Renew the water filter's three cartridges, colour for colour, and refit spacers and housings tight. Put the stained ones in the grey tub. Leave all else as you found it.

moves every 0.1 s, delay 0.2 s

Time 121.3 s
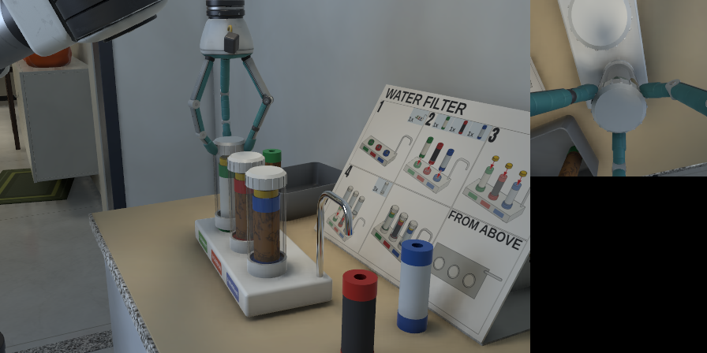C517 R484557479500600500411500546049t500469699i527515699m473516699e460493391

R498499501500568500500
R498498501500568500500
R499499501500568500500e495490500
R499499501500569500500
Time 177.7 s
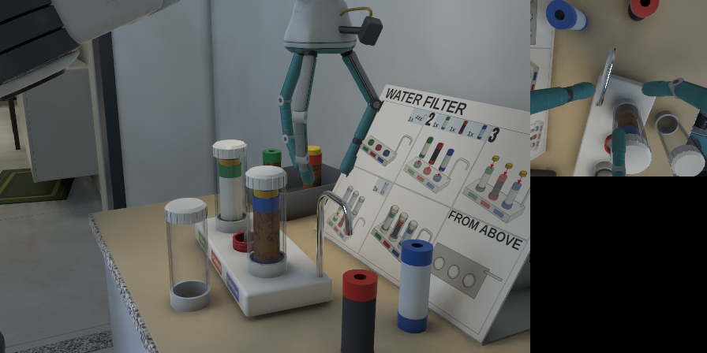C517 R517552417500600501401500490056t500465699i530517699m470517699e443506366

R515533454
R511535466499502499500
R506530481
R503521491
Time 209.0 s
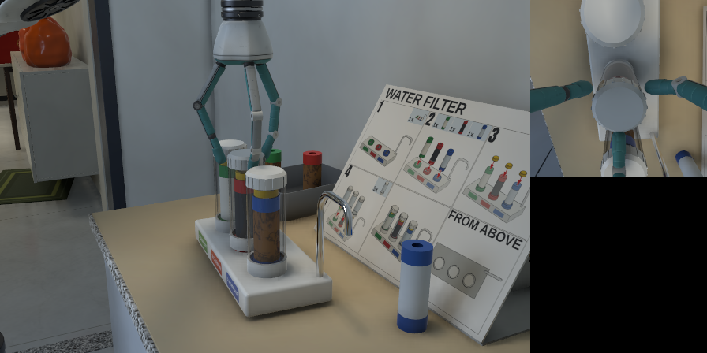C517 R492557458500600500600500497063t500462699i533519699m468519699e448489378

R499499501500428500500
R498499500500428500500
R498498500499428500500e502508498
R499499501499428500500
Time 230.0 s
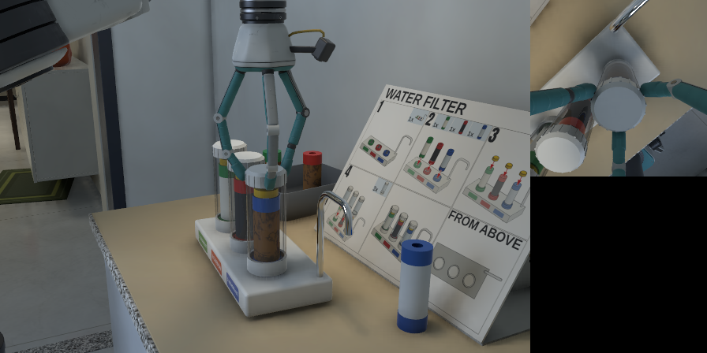C517 R499557438500600500419500442053t500467699i529516699m472517699e443503367

R499498501500560499500t500495500m495502500e498497499
R498498501500568499500t500496501
R498498501500571500500t500499501
R498499501500572500500e498498499
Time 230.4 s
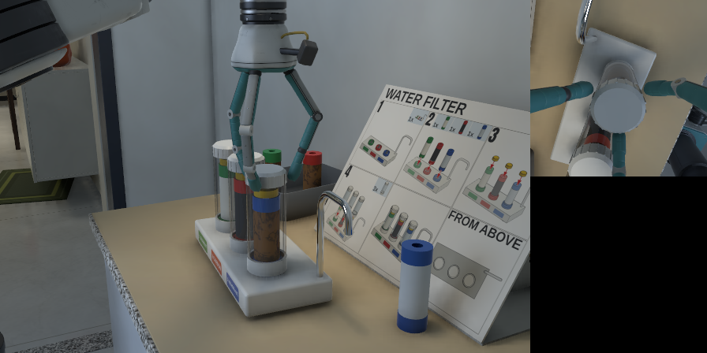C517 R499557438501600500400501503063t500462699i532519699m467519699e443502367

R499499501500573500500
R499498501500573500500
R498498501500572500500e498497499
R499498501500572500500
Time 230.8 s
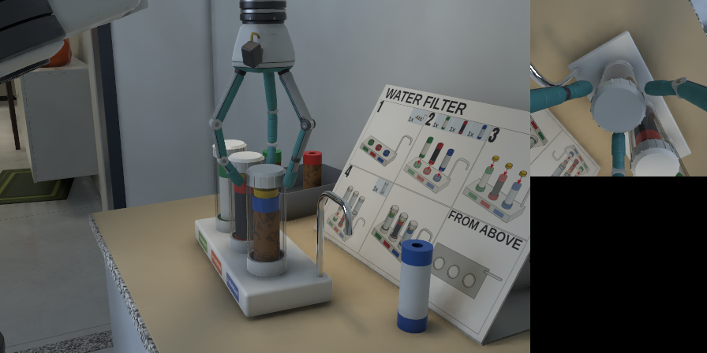C517 R499557438500600500439500579063t500462700i532519699m467519699e443501368

R499498501500572499500
R498499501500573499500e497498498
R499500501501573499500
R498499501501573500500e497496499
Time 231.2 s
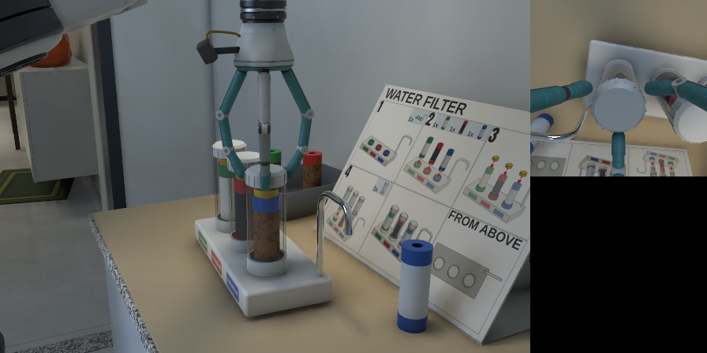C517 R499557438500600499523501597063t500462700i532519699m467519699e442500368

R498499500501572500500
R499498500500572500500
R499498501500572500500e498496500
R499498501500573500500
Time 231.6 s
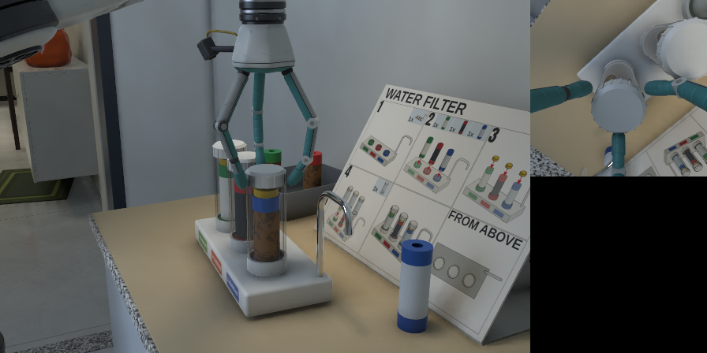C517 R499557438500600500584500554063t500462700i532519699m467519699e441499367

R499499501500573500500
R498499500500573499500e497499498
R498499500500571499500
R498498501500563499500e497496499
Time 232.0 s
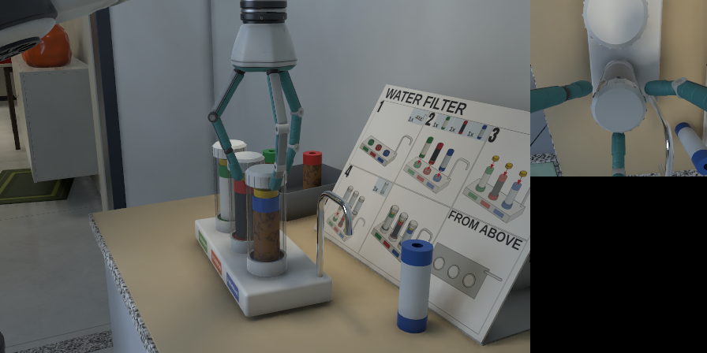C517 R499557438500600500591500458063t500462700i532519699m467519699e441497368

R498498501501551500500
R499498501501532500500
R499499501500516500500
hold
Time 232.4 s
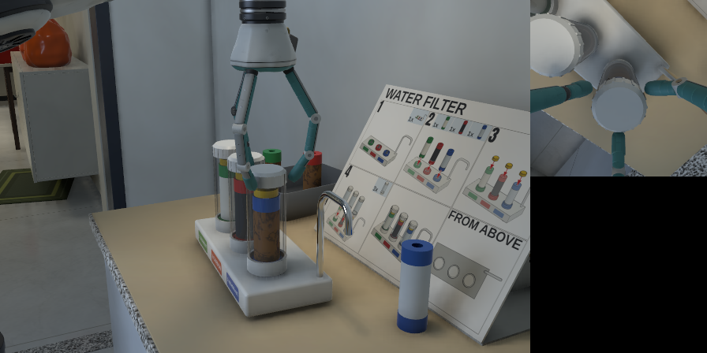C517 R499557438500600500547500412063t500462700i532519699m467519699e440496368

hold
hold
R498498500500498500500t500503500i498499500m502499500
R498498500500495500500t500505500i496497500m504498500
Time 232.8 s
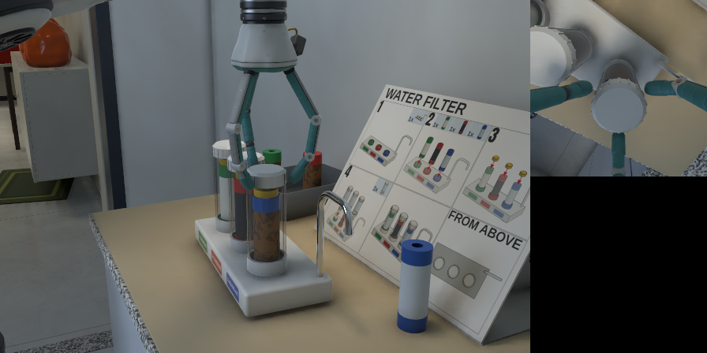C517 R499557438500600500542500409063t500462700i532519699m467519699e441495368

R498499501500489500500t500505500m504498500
R499499501500481500500t500505500i496498500m504498500
R499499501500469500500t500505500i501500500m504498500e500503499
R499498500500457500500t500501500i501500500m504498500
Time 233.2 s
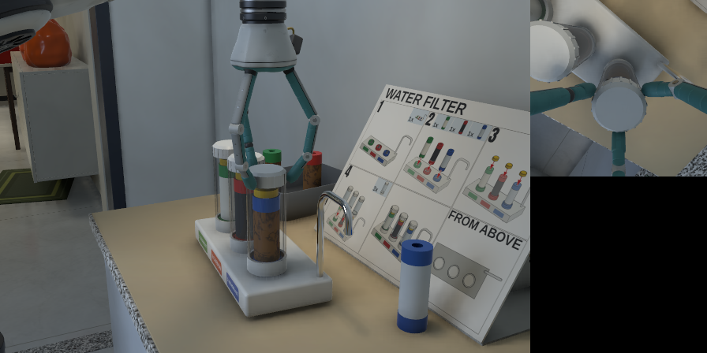C517 R499557438500600500553500415054t500468700i529517699m471517699e441496368

R498498500500446500500t500505499i495496499m505497499
R499498500500438500500t500512497i485491497m514493496e500505498
R499498501500433500500t500519495i477487494m523489493
R499498501500431500500t500519495i477487493m523488493
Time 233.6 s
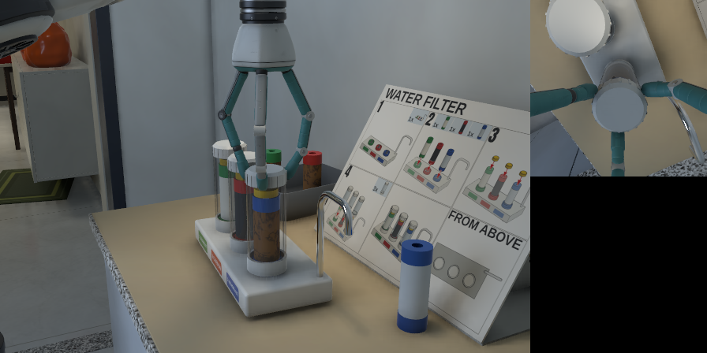C517 R499557438500600500592500460050t500469699i528516699m472515699e441497368

R499498501500430500500t500518495i478487493e501505499
R499498501500430500500
R499498501500430500500m524489493
R499498501500430500500e501505499
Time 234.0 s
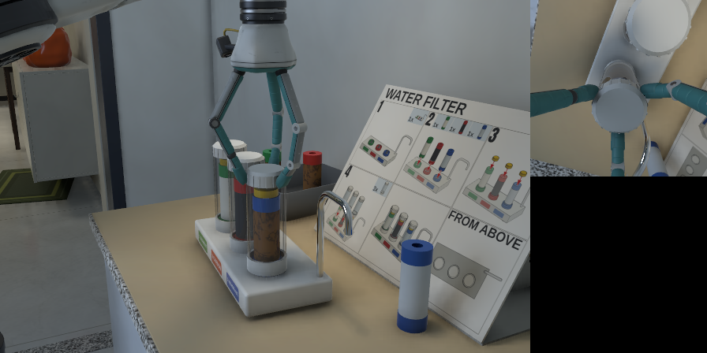C517 R499557438500600500591500542049t500470699i527516699m473515699e441498368

R499498501499430500500
R499498502499430499500
R498498502500430500500e501505499
R498498501500430500500
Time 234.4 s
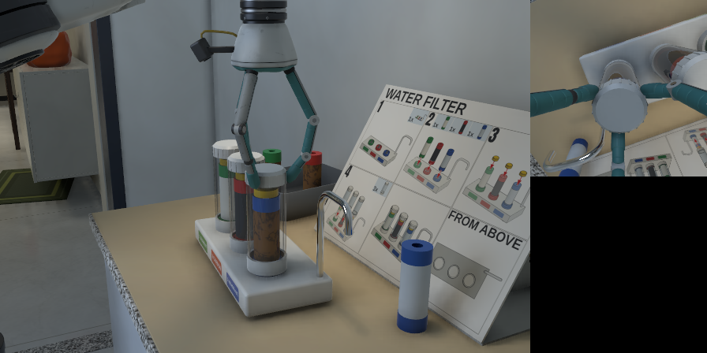C517 R499557438500600500538500593049t500470699i527516699m473515699e442499367

R498498502500431500500
R498498502499431500500i479486494e500503499
R498498502499430500500
R497498501499430500500
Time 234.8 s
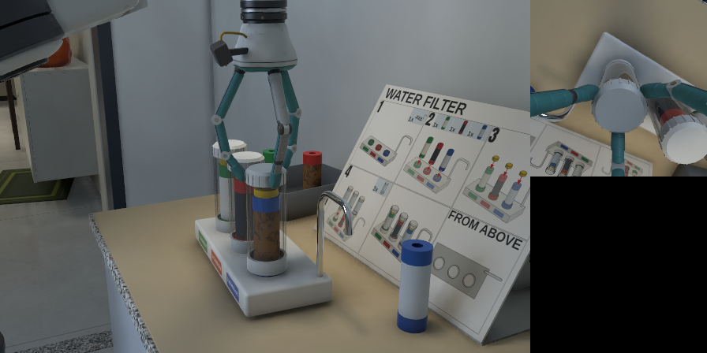C517 R499557438500600500447500585049t500470699i527516699m473515699e442501367

R497498501500430500500e500506498
R497498501500430500500
R497498501500430500500e499503498
R497498500500432500500
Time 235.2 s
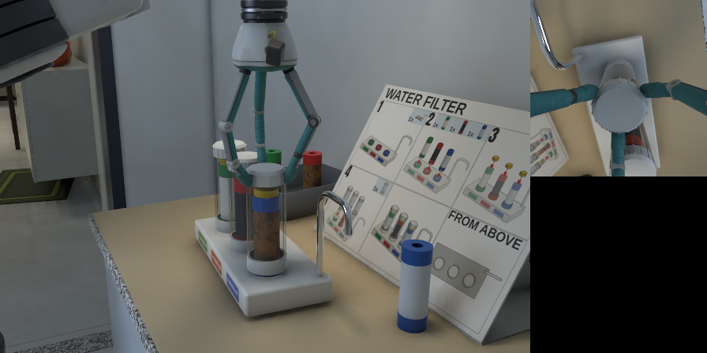C517 R499557438500600500401500515049t500470699i528515699m473515699e443502368

R497498500500439500500
R498498500500450500500
R498498500500469499500
R498498500500485499500
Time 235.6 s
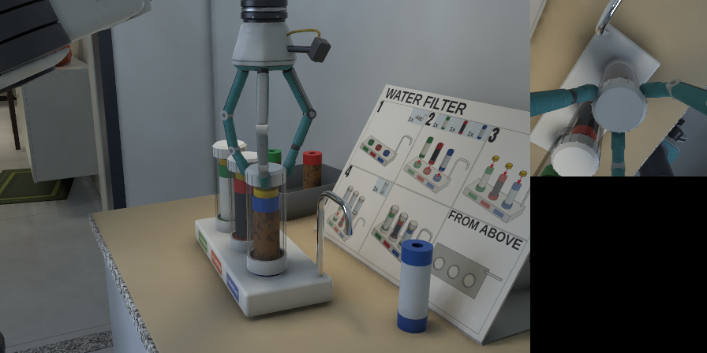C517 R499557438500600500417500444049t500470699i528515699m473515699e443503368

hold
hold
hold
R498498500500502500500t500513497i483490495m517492495
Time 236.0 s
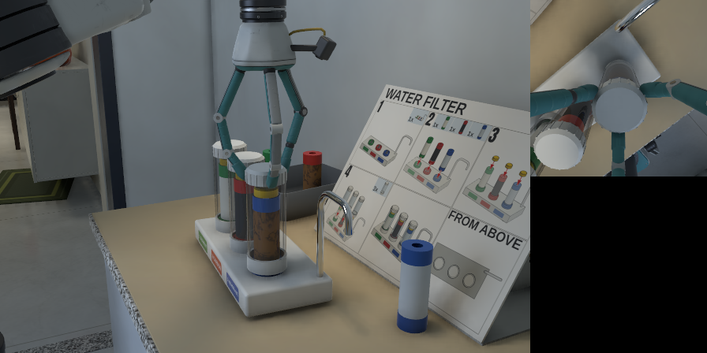C517 R499557438500600500426500433049t500470699i528515699m473515699e443504367

R498498500500504500500t500504499i494497499m506497499
R498498500500512500500t500499500i500501500m499500500e498498499
R498498500500522500500t500499500i501501500m499501500
R499498500500539500500t500499500i501501500m498501500
R499499500500554500500t500499500i502502500m498501500
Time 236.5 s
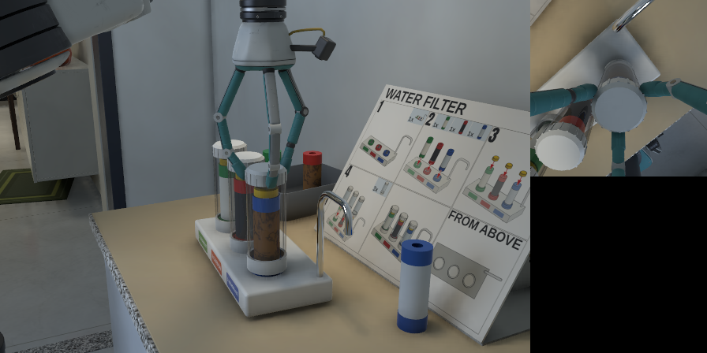C517 R499557438500600500420500440052t500468699i529515699m472515699e443503367

R499499501500563500500t500496500i504503500m496502500e498498499
R498499501500567500500t500495500m496502500
R498498501500568500500t500496500
R498498501500568500500t500499500e498497499
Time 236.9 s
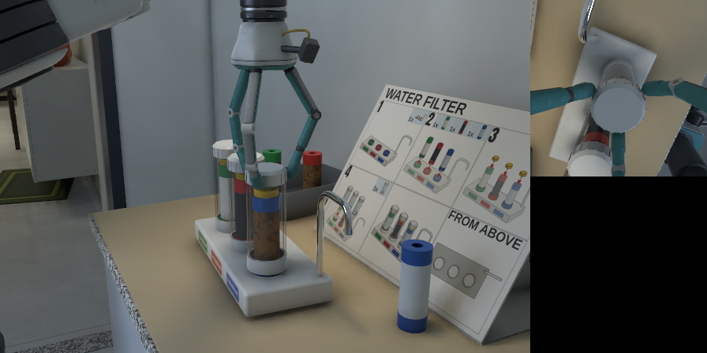C517 R499557438500600500400500500059t500464699i532518699m469518699e443502367

R499498501500567500500
R499498501500567500500
R498499501500568500500e498498499
R499499501500568500500
